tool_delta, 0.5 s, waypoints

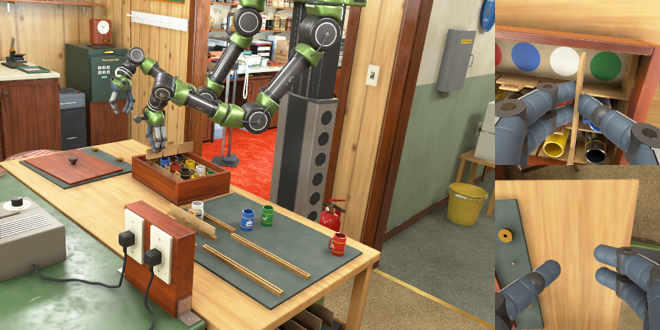R -499 508 1990, 0 100 0, 63 0 78, 30, tips 0 -24 146, 12 23 147, -12 23 147. L -285 542 1623, 8 99 -7, -66 11 74, 0, tips 0 7 144, 12 -7 146, -12 -7 146. Base. Camera 675, 3 34 94, 100 -9 0

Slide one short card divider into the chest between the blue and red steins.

R500500500500500500499t500500500i500500501m500500500 L500502516502500500500t500477486i500521489m500520490 B500500500
